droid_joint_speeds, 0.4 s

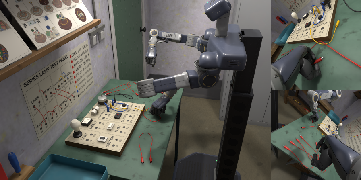R joints 59 82 -76 79 116 -92 -73, 466 -258 159, 0 0 -100, -8 100 0, 10, tips 17 30 106, 18 65 108, 6 44 74, -10 40 66, -21 39 60. L joints 19 80 -120 121 46 -103 149, 346 122 2, -1 1 -100, -77 -64 0, 9, tips 18 -30 107, 18 -65 108, 6 -44 74, -10 -40 66, -22 -39 60. Torso joints 576. Base. Camera 80 1294 874, 29 -82 -50, -95 -30 -5

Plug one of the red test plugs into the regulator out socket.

[-0.01, 0.00, 0.00, -0.01, 0.00, 0.00, 0.00, 0.90, 0.000, 0.000, 0.000, 0.000, 0.000, 0.000, 0.000, 0.000, 0.000, 0.000, 0.000, 0.000, 0.000, 0.000, 0.000, -0.02, -0.01, -0.06, -0.04, -0.03, 0.05, 0.03, 0.90, 0.000, 0.000, 0.000, 0.000, 0.000, 0.000, 0.000, 0.000, 0.000, 0.000, 0.000, 0.000, 0.000, 0.000, 0.000, -0.002, 0.000, 0.000, 0.000]
